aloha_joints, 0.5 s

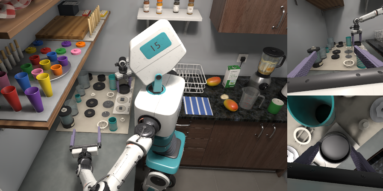R joints 90 70 -102 92 -90 77 60, 455 -435 46, 1 0 -100, -61 -79 -1, 99. L joints 91 83 -130 118 -145 -39 -153, 422 172 187, 47 -88 0, -88 -47 0, 128. Torso joints 400. Base. Camera -132 810 1105, 24 -73 -64, -95 -32 1
[1.584, 1.443, -2.268, 2.053, -2.525, -0.687, -2.663, 1.00, 1.568, 1.225, -1.785, 1.606, -1.579, 1.347, 1.045, 0.77, 0.400, 0.000, 0.000, 0.000]

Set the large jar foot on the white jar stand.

[1.583, 1.443, -2.268, 2.052, -2.524, -0.686, -2.664, 1.00, 1.561, 1.222, -1.786, 1.602, -1.582, 1.340, 1.035, 0.85, 0.400, 0.000, 0.000, 0.000]
